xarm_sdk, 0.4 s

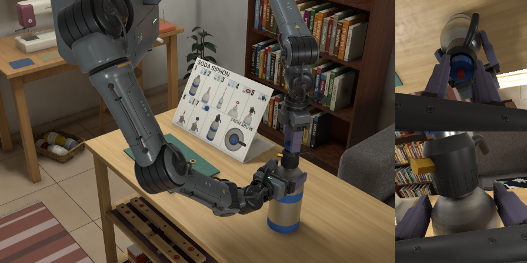R 481 80 983, 52 85 -7, 85 -52 0, 90. L 483 80 1078, 1 0 -100, 41 -91 0, 33. Base. Camera 438 -1180 1847, -16 85 -51, 98 18 0
right.set_servo_cartesian([481.5, 79.5, 982.7, -178.4, -86.1, 57.1])
right.set_gripper_position(816)
left.set_servo_cartesian([482.5, 79.9, 1078.4, 179.9, -0.4, 24.4])
left.set_gripper_position(300)
base.move(0.0, 0.0, 0.0)

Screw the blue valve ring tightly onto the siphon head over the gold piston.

right.set_servo_cartesian([481.4, 79.3, 981.9, -178.5, -85.9, 57.2])
right.set_gripper_position(731)
left.set_servo_cartesian([480.7, 80.3, 1078.4, 180.3, 0.0, -27.9])
left.set_gripper_position(246)
